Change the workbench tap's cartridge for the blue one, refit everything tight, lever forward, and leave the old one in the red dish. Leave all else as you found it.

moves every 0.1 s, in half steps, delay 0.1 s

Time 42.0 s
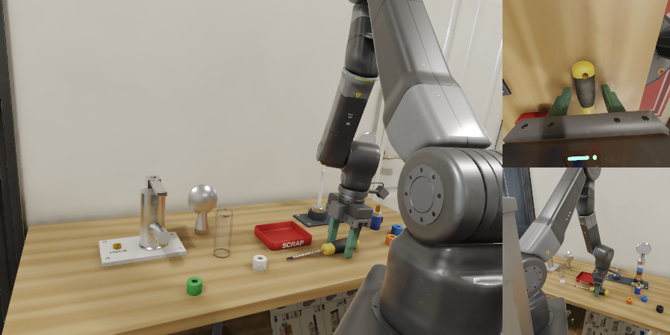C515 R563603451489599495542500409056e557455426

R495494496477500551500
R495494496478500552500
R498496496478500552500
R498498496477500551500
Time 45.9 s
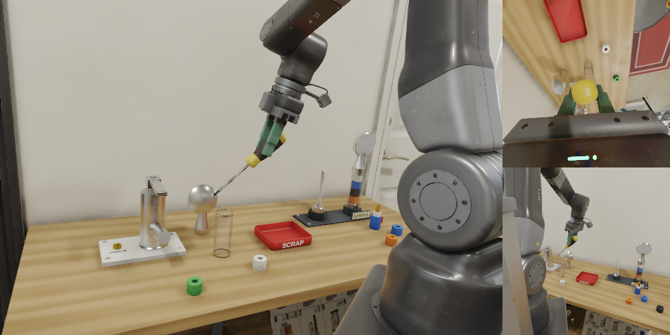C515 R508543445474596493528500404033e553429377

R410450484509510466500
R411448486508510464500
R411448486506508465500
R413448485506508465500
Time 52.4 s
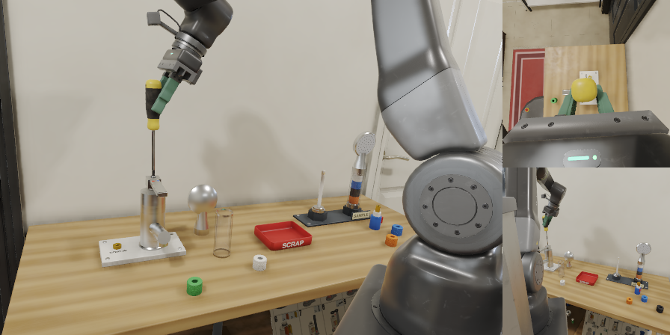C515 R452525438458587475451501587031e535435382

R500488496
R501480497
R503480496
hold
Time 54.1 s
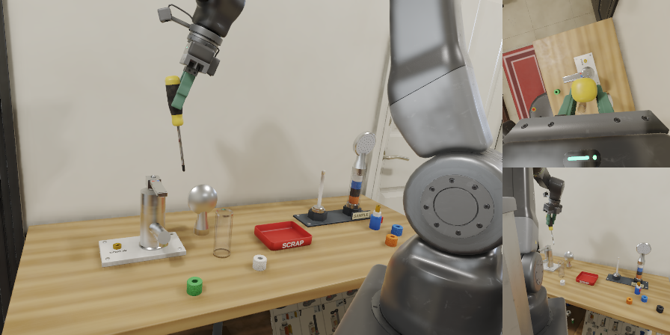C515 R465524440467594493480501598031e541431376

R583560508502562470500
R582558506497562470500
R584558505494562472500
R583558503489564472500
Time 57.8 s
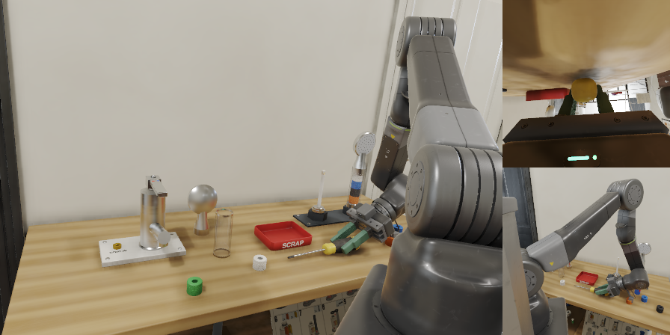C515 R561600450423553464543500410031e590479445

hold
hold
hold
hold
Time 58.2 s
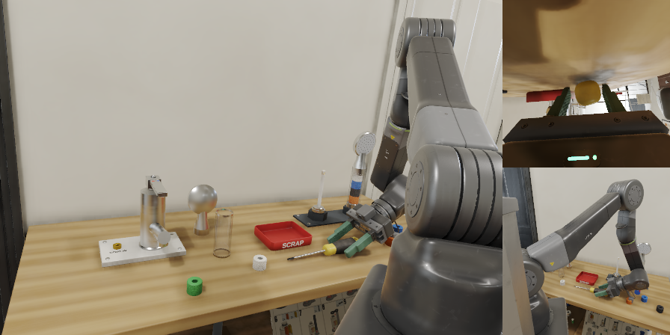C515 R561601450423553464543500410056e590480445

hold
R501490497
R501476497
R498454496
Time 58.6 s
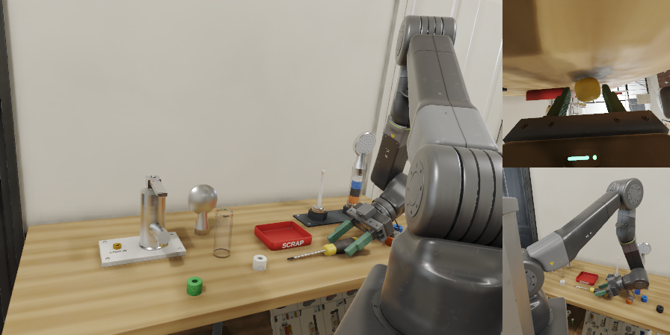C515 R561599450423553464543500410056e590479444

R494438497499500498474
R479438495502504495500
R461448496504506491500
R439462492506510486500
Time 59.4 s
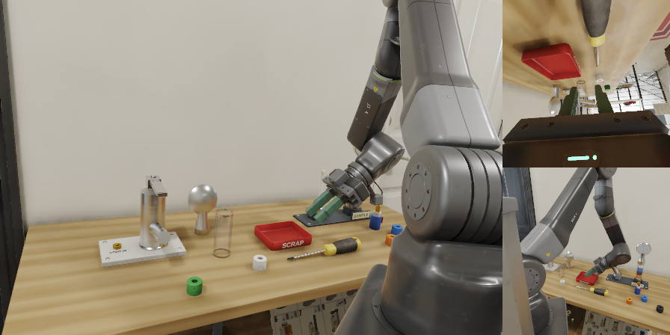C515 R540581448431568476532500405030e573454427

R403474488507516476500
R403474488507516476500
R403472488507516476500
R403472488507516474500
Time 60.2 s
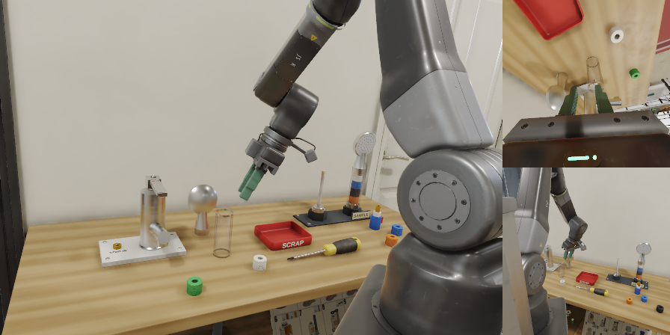C515 R498569444459591496509500400030e543437395

R402472486502518474500
R404472485500518475500
R406472484500518475500
R406472484498518474500
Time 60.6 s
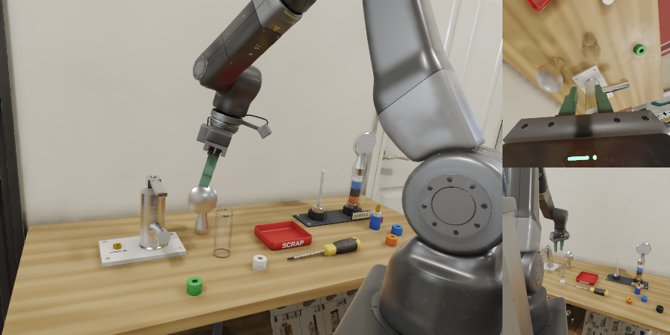C515 R477562442477597501497500400030e532437386

R407472483498516474500
R417476485498514479500
R432480486498512483500
R453486489498510488500
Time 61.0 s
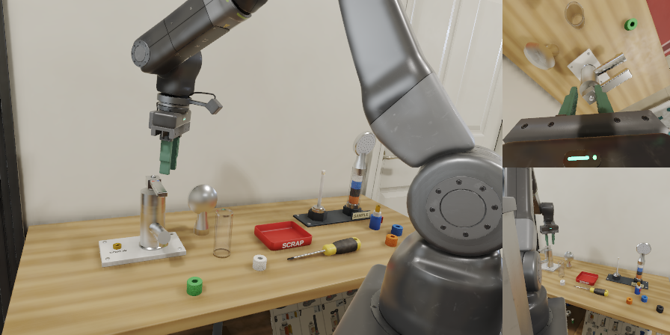C515 R458557439495600501486500401030e519443383

R471490493500506491500
R488496495
hold
hold
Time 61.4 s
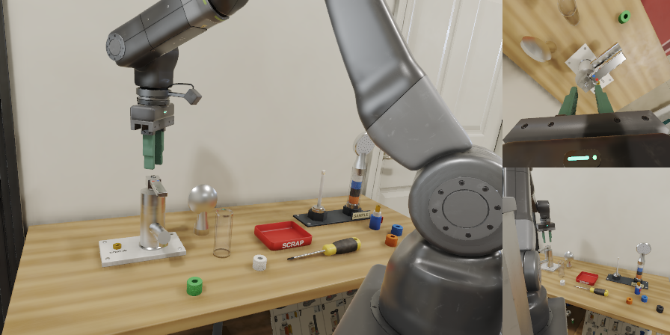C515 R452555438501600500482500402030e514446383

hold
R501506497500500500487
R500512496
R500520496
R500526496
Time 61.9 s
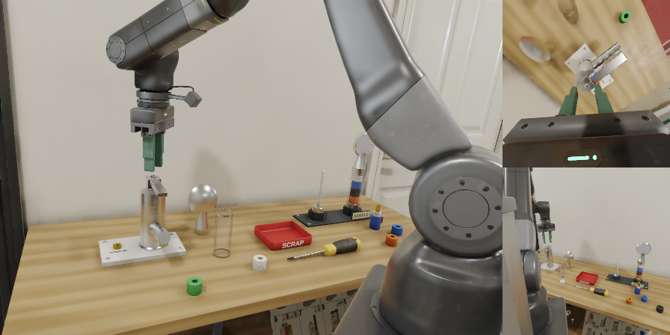C515 R452556438501600500482500402030e513446383

R501524497499500503500
R501516497
R501508497
hold
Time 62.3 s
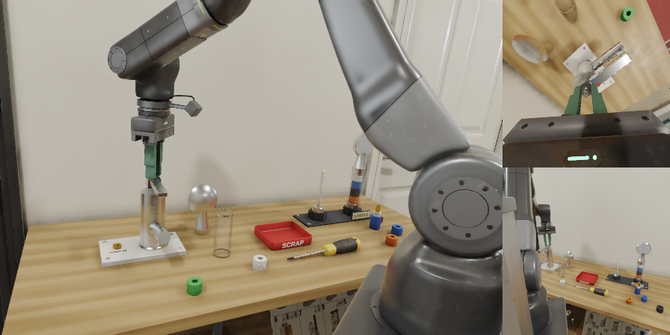C515 R452560438499600499483499402017e512448384

hold
R500500496502500499490
hold
hold
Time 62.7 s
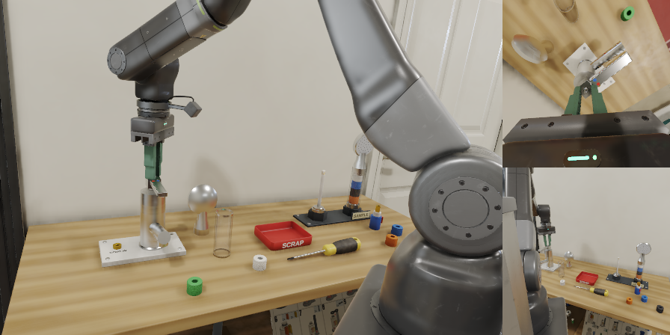C515 R452561438500600500482500402017e512448384

hold
hold
hold
hold
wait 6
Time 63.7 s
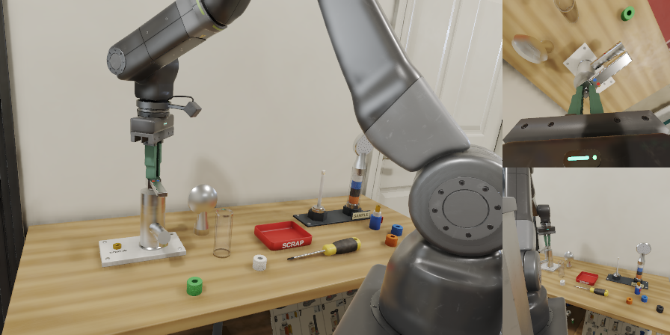C515 R452561438500600500483500402010e512448384

hold
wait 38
R501500497500454500500
R501500497500406500500
R501500497500386500500
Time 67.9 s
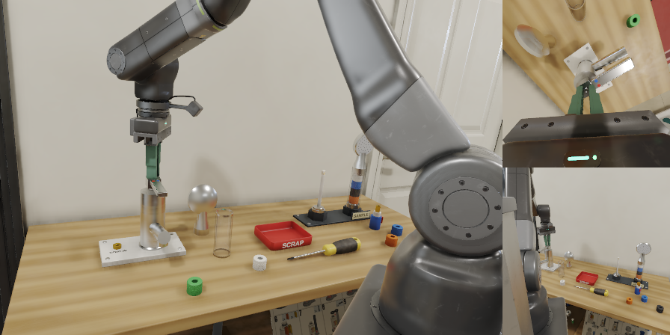C515 R452561438500600500506500400010e511448384

R501500497500384500500
R501502497500382500500
R501502497501382502500
R501502497501382502500
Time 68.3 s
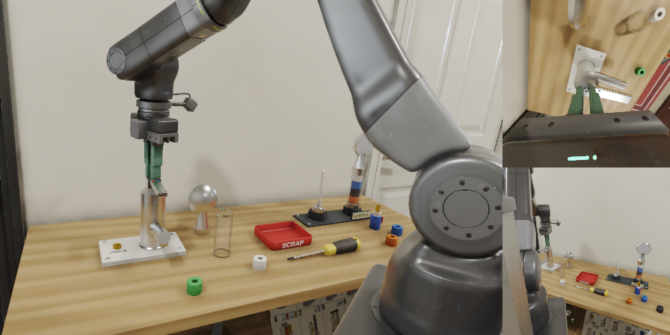C515 R452561438500600500580500440010e511448384

R501502497500382500500
R501502497500384500500
R501502497500384500500
R501502497503382501500
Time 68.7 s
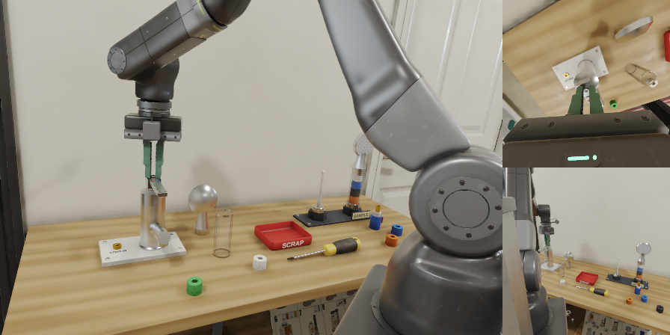C515 R452561438500600499598501522010e512448384

R499502498503382501500
R499502498501382502500
R499502498500382500500
R499502498502382499500
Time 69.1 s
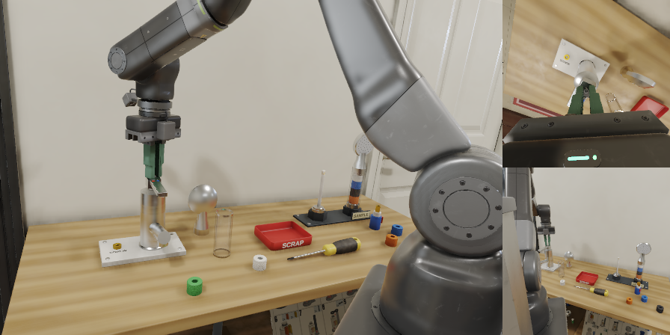C515 R452561438499600499546501589010e512448384

R498502496503382501500
R498502496501384502500
R500502496501384502500
R500502496501382502500
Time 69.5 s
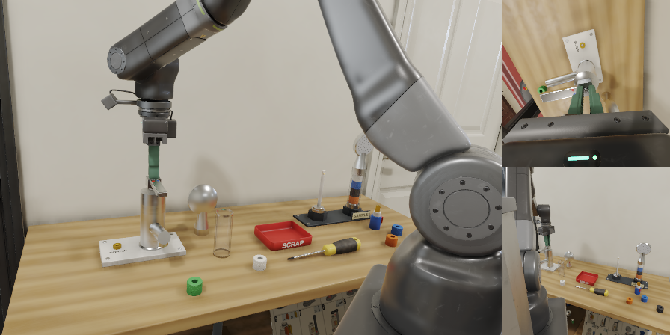C515 R452561438500600499461501592010e511448384

R500502496501382502500
R500502496501382502500
R500502496501382502500
R500502496502382499500
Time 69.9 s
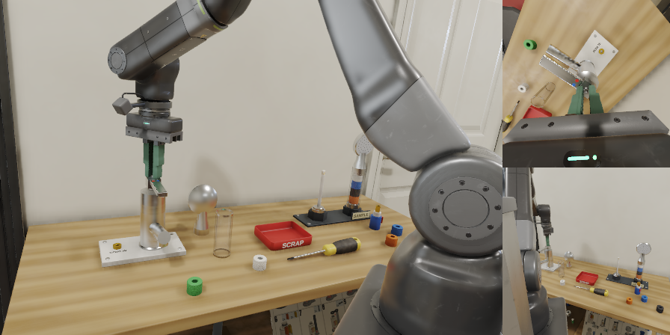C515 R452561438499600500404500529010e512448384

R500502496502384499500
R500502496500384500500
R500502496501392502508
R500502496501432502500
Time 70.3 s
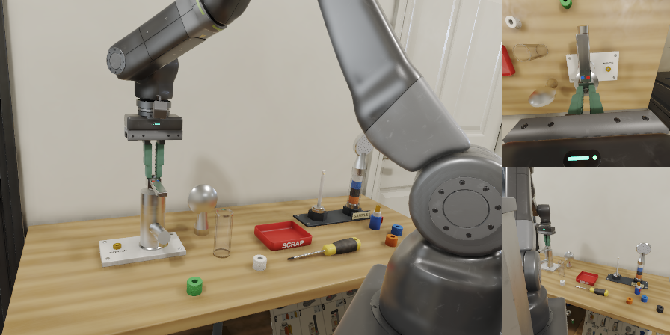C515 R452561438500600500416500447010e511448384

hold
hold
R501500497500508500500
R503498496500548500500
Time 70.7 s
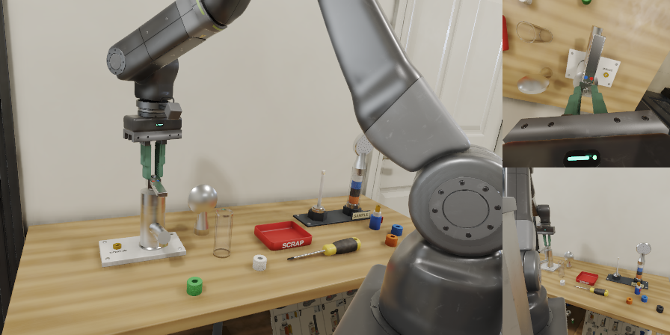C515 R452561438500600500427500431018e511448384

R503498496500590500500
R501498497500612500500
R501500497500616500500
R501502497500618500500
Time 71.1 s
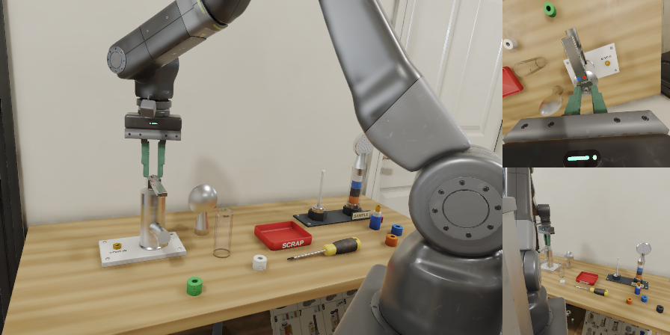C515 R452560438500600500401500490018e512448384

R501502497500618500500
R500500496500618500500
R500500496500618500500
R503500496500616500500
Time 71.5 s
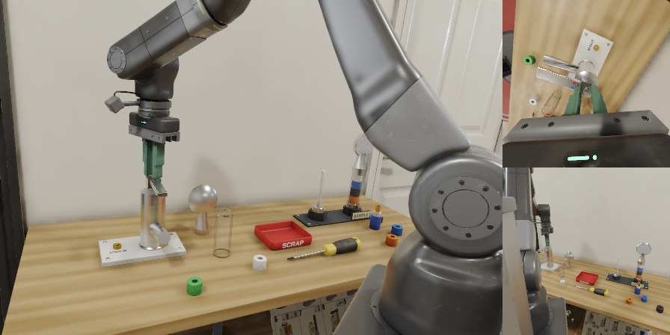C515 R452560438500600500429500570018e512448384

R501500497500616500500
R501500497500618500500
R500502496500618500500
R502502495500618500500
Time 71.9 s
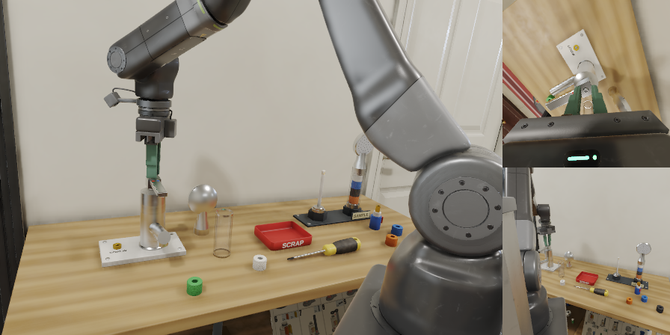C515 R452560438500600500508500600018e512448384

R502502495500618500500
R501500497498618501500
R501500497498618501500
R501500497500618500500
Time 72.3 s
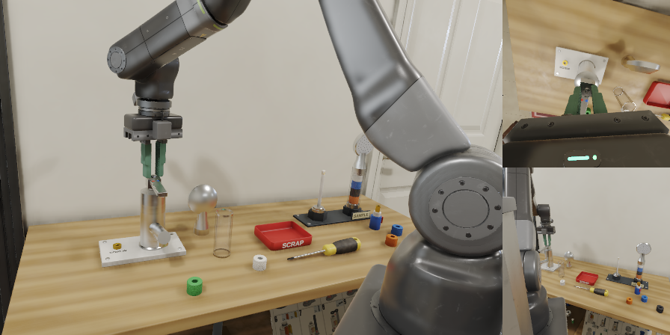C515 R452560438499600500581501558018e512448384

R500502496500616500500
R500502496500616500500
R503502496500618500500
R501500497500618500500
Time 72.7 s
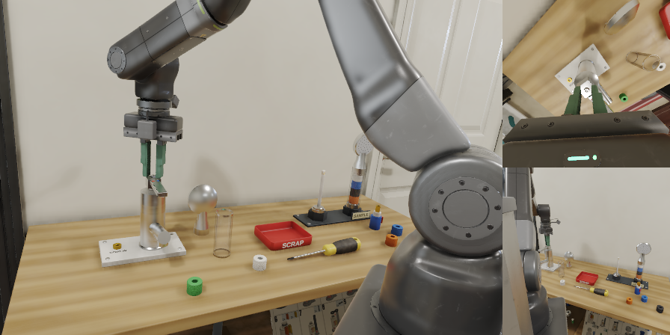C515 R452560438500600500597500475018e512448384

R501502497500618500500
R501504497500618500500
R502504495500618500500
R502500495500616500500
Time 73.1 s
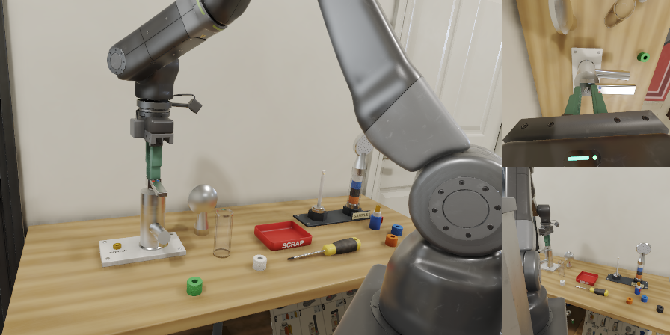C515 R452561438500600500543500410018e512448384

R500500496500606500489
R501500497500568500500
hold
hold
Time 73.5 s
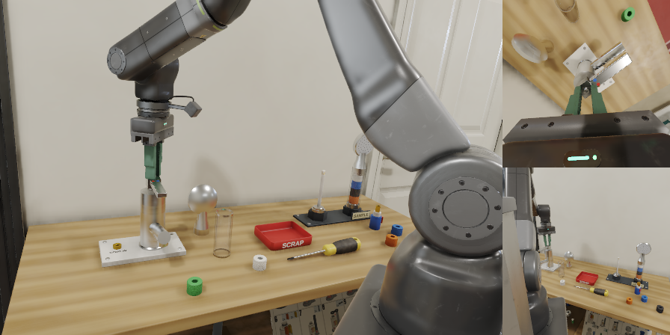C515 R452561438500600500482500402010e512448384

hold
R501500497500500500500
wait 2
R501500497500452500500
R501500497501406502500
R501500497501386502500
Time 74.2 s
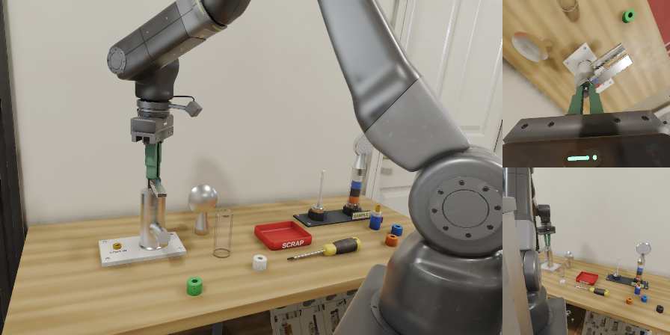C515 R452561438500600499495499400010e511448384

R501500497503384501500
R501502497502382499500
R501502497502382499500
R501502497500382500500
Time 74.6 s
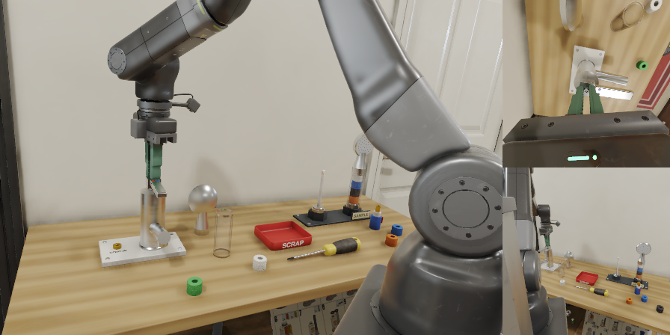C515 R452561438500600500573500431010e512448384

R501502497500382500500
R501502497501384502500
R501502497501384502500
R501502497503382501500
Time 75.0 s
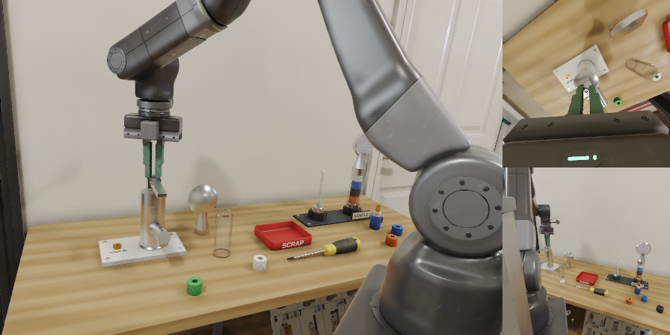C515 R452561438500600499599500511010e512448384

R501502497502382499500
R501502497502382499500
R501502497500382500500
R499502498501382502500
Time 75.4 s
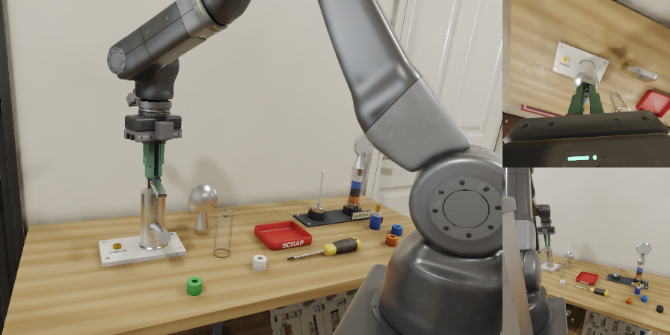C515 R452561438500600500555500583010e512448384

R498502496501382502500
R500502496503382501500
R500502496503382501500
R500502496501384502500
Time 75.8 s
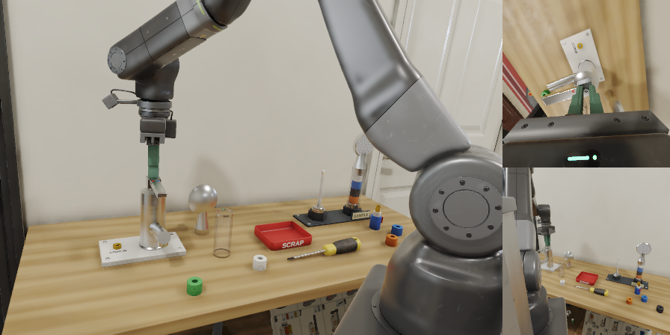C515 R452561438500600500471500596010e512448384

R500502496500384500500
R500502496500382500500
R500502496500382500500
R500502496501382502500
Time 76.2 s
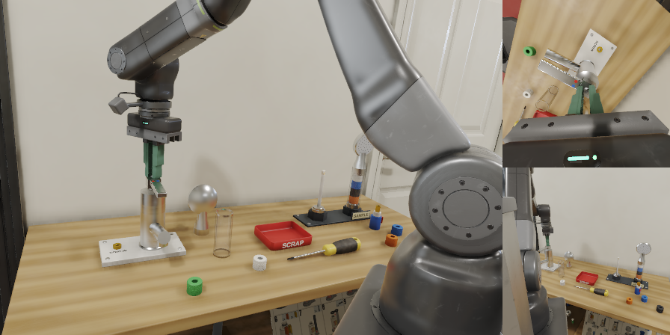C515 R452560438500600500408500540010e512448384

R500502496501382502500
R500502496501384502500
R500502496500394500510
R500502496500432500508
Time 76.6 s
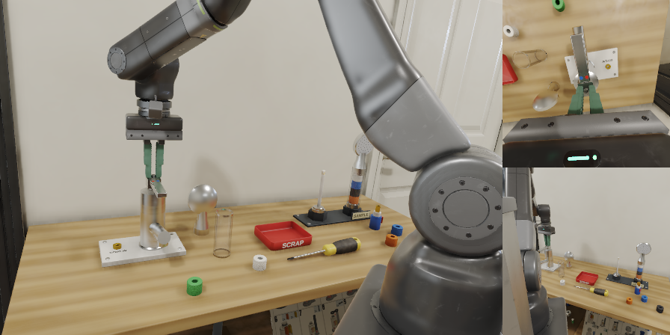C515 R452560438500600500411500455010e512448384

hold
hold
R501500497500508500500
R501498497500548500500
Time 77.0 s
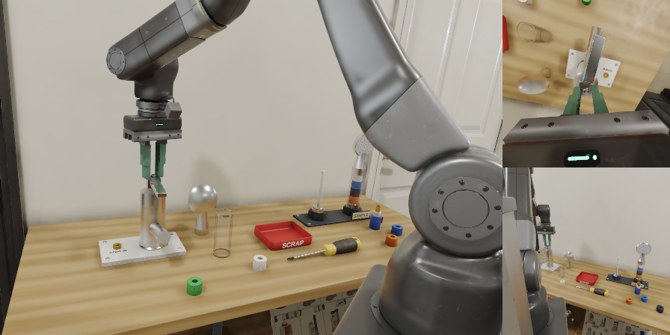C515 R452561438500600500428500431020e511448384

R501498497500590500500
R503498496500612500500
R503500496500616500500
R501500497500618500500
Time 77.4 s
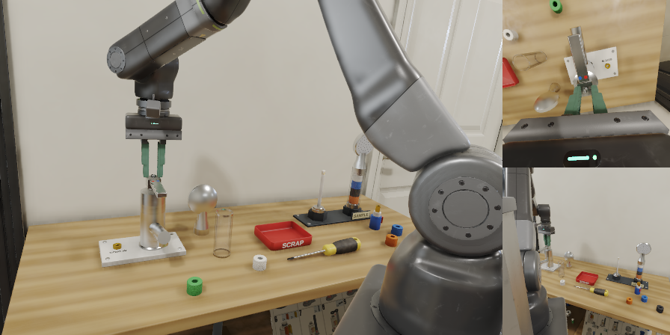C515 R452560438500600499402500479018e512448384

R501500497500618500500
R501500497500618500500
R500502496499618498500
R500502496499618498500
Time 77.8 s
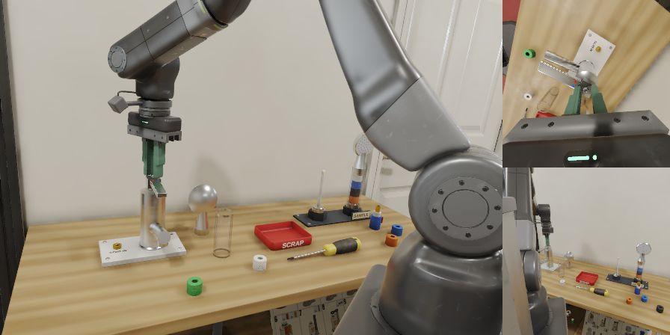C515 R452560438499600500421499562018e512448384

R500502496500618500500
R503500496500616500500
R503500496500616500500
R501500497499618498500
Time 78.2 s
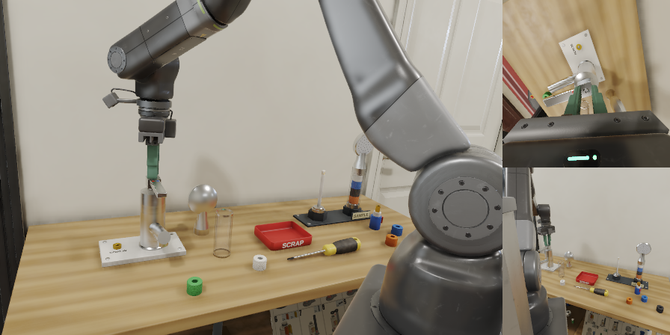C515 R452560438499600500496500600018e512448384

R500502496499618498500
R500502496500618500500
R503500496500618500500
R503500496500618500500
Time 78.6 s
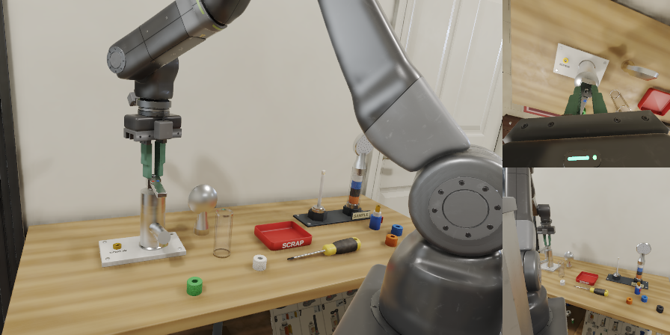C515 R452560438500600500574501567018e512448384

R501500497500618500500
R500502496500618500500
R500502496500618500500
R501502497500616500500
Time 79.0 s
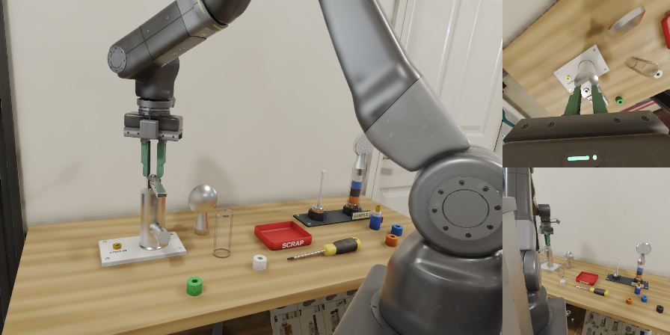C515 R452560438499600500599500485018e512448384

R501502497500616500500
R501502497500618500500
R500502496500618500500
R500502496500616500500
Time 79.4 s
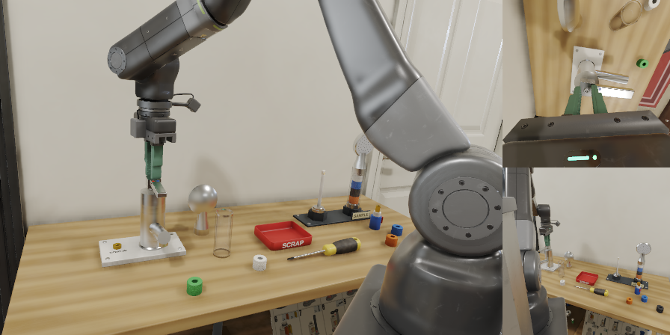C515 R452560438500600500553500415018e512448384

R503502496500608500489
R503502496500568500500
R501500497500524500500
R500500496
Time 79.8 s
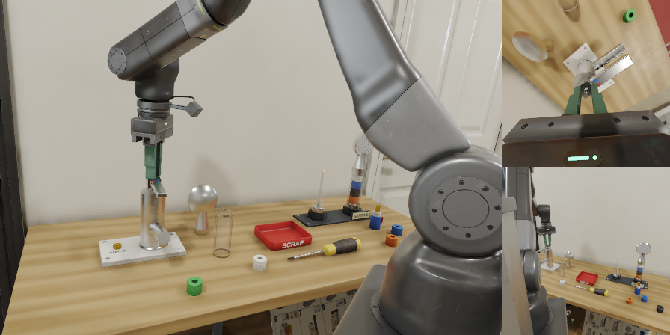C515 R452561438499600500484500401018e512448384

hold
R501500497500500500500
hold
hold
R501500497500452500500
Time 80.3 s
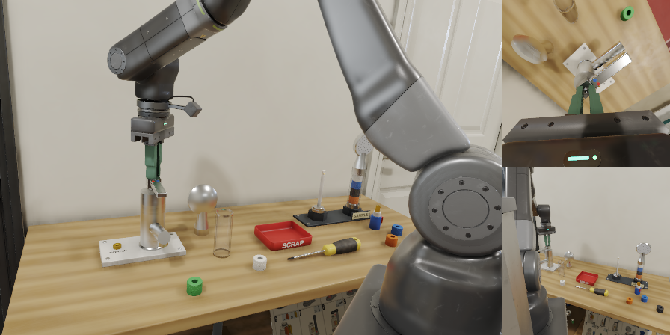C515 R452561438500600500482500402010e512448384

R501500497500406500500
R501500497501386502500
R501500497501384502500
R501500497503382501500
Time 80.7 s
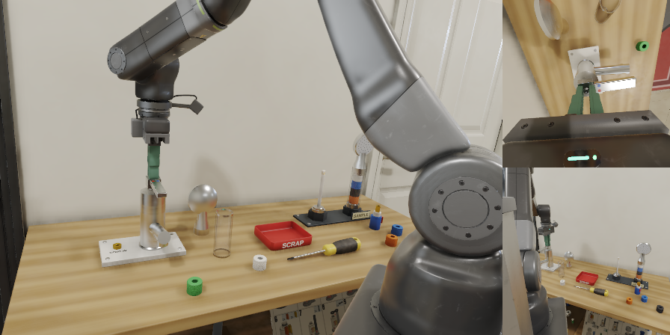C515 R452561438499600499547500411010e512448384

R501500497502382499500
R501500497502382499500
R501500497500382500500
R501500497501382502500
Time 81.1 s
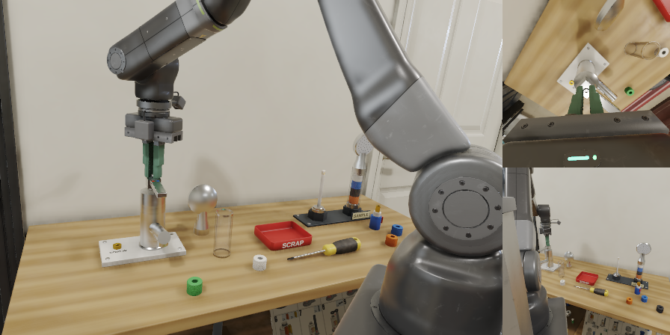C515 R452561438500600500598500479010e512448384

R501502497501384502500
R501502497503384501500
R501502497502382499500
R501502497502382499500
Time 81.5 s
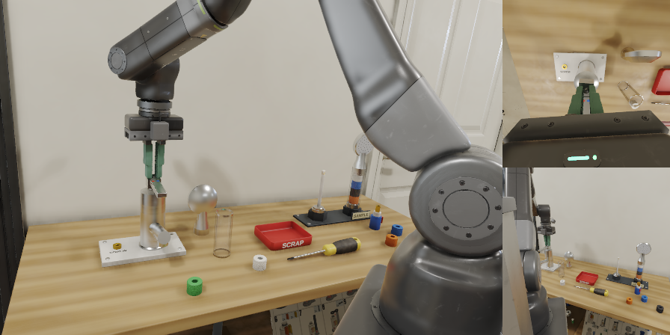C515 R452561438499600500579501561010e512448384

R501502497500382500500
R499502498500382500500
R498502496501382502500
R498502496501382502500
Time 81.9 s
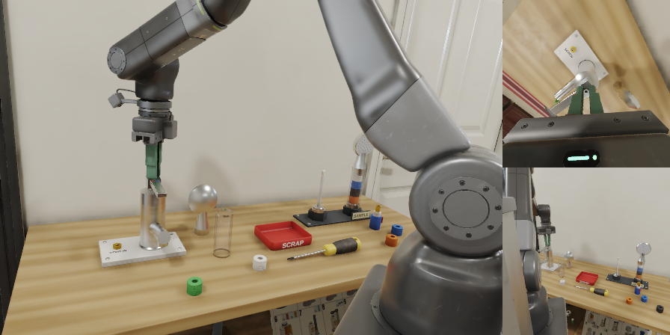C515 R452561438500600499504501600010e511448384

R500502496503384501500
R500502496503384501500
R500502496501382502500
R500502496500382500500
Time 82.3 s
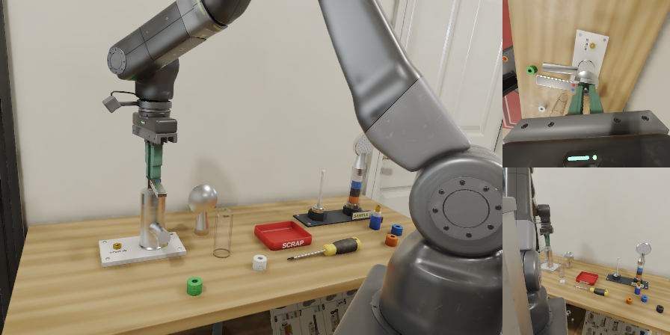C515 R452561438500600500426500567010e512448384

R500502496500382500500
R500502496501382502500
R500502496501382502500
R500502496500384500500
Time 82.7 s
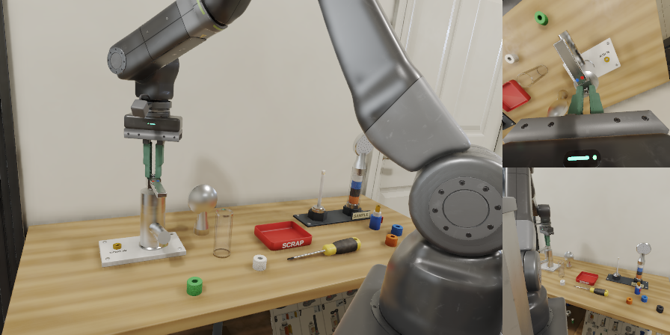C515 R452560438500600500401500486010e512448384

R500502496500394500510
R500502496500432500508
hold
hold
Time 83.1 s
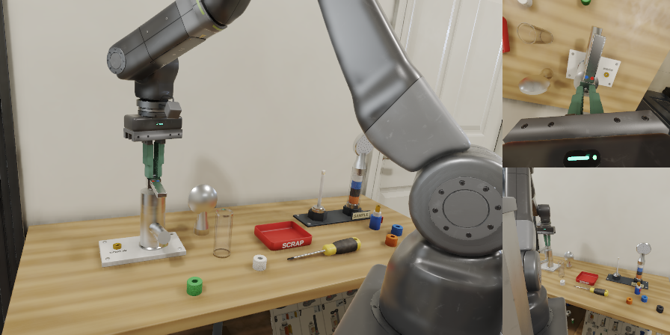C515 R452560438500600500428500431010e511448384

hold
hold
R501500497501508502500
R501498497500546500500
